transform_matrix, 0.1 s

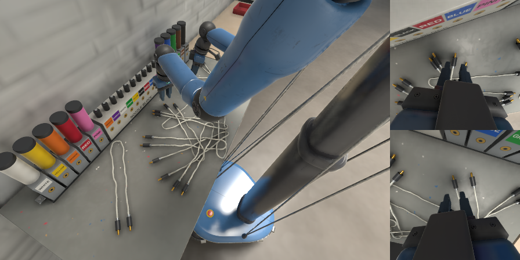R 469 -271 925, 21 11 -97, 47 -88 0, 24. L 500 -53 917, 13 -6 -99, -42 -91 0, 24. Base. Camera 99 460 1507, 25 -55 -80, -88 -47 5
right matrix: 0.858 0.469 0.210 0.469 0.457 -0.883 0.108 -0.271 0.236 0.003 -0.972 0.925; gripper: 0.024
left matrix: 0.897 -0.423 0.126 0.500 -0.419 -0.906 -0.058 -0.053 0.139 0.000 -0.990 0.917; gripper: 0.024
base: 0.000 0.000 0.000

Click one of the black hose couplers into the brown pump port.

right matrix: 0.816 0.530 0.229 0.492 0.510 -0.848 0.144 -0.263 0.271 -0.001 -0.963 0.918
left matrix: 0.898 -0.422 0.125 0.500 -0.418 -0.907 -0.060 -0.053 0.139 0.001 -0.990 0.917
